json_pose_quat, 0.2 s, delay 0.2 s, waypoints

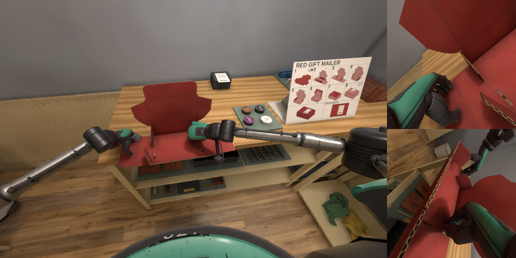R 500 -93 24, 58 -14 -80, 23 97 0, 0, tips 15 39 124, 21 52 125, 4 52 125, -13 52 121, -29 52 109. L 485 205 17, 1 -1 -100, -100 5 -1, 53, tips 15 -16 123, 21 -84 125, 4 -82 125, -12 -83 122, -27 -86 110. Base. Head -9 47. Camera 85 -12 546, 66 -10 -75, -15 -99 0
{"right": {"position": [0.500, -0.093, 0.024], "rotation": [0.312, 0.112, 0.943, -0.036], "gripper": 0.000, "thumb": [0.015, 0.039, 0.124], "index": [0.021, 0.052, 0.125], "middle": [0.004, 0.052, 0.125], "ring": [-0.013, 0.052, 0.121], "little": [-0.029, 0.052, 0.109]}, "left": {"position": [0.485, 0.205, 0.017], "rotation": [0.000, -0.691, 0.723, -0.004], "gripper": 0.053, "thumb": [0.015, -0.016, 0.123], "index": [0.021, -0.084, 0.125], "middle": [0.004, -0.082, 0.125], "ring": [-0.012, -0.083, 0.122], "little": [-0.027, -0.086, 0.110]}, "base": [0.000, 0.000, 0.000], "head": [-0.151, 0.821]}

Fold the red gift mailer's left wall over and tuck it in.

{"right": {"position": [0.503, -0.095, 0.008], "rotation": [0.307, 0.115, 0.944, -0.038], "thumb": [0.017, 0.054, 0.119], "index": [0.020, 0.046, 0.123], "middle": [0.004, 0.050, 0.123], "ring": [-0.013, 0.050, 0.121], "little": [-0.029, 0.051, 0.109]}, "left": {"position": [0.483, 0.206, 0.004], "rotation": [-0.002, -0.691, 0.723, 0.003], "gripper": 0.056, "thumb": [0.015, -0.013, 0.124], "index": [0.021, -0.082, 0.125], "middle": [0.004, -0.083, 0.125]}, "head": [-0.155, 0.808]}
